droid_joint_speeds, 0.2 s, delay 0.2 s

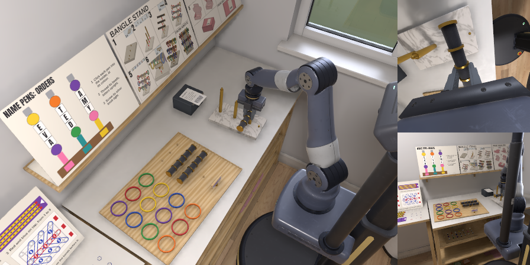R joints 26 32 90 1 58 61, 453 -187 937, 0 2 -100, -100 -3 0, 25. Torso joints 488. Base. Camera 90 815 2078, 34 -54 -77, -85 -53 0

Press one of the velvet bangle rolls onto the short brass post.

[0.17, 0.11, -0.11, -0.02, -0.04, -0.19, 0.99, 0.000, 0.000, 0.000, 0.00]
